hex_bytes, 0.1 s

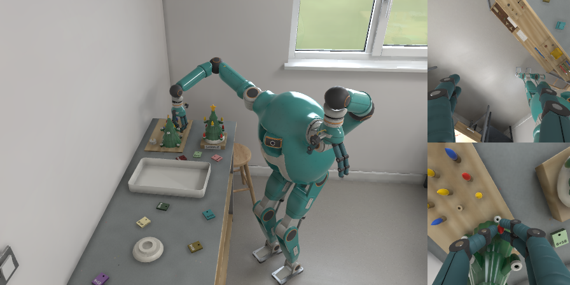R -222 1104 1846, 2 100 -2, 83 -3 -56, 2, tips 0 -10 145, 12 9 147, -12 9 147. L 358 746 1014, 0 100 0, -55 0 84, 126, tips 0 75 145, 12 -74 147, -12 -74 147. Base. Camera 1180, -1 55 84, 100 3 0

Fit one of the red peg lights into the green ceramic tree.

8047F381B800800800FFF800800800800800800800800800800800800800800800000800800800800800800800800800800800800
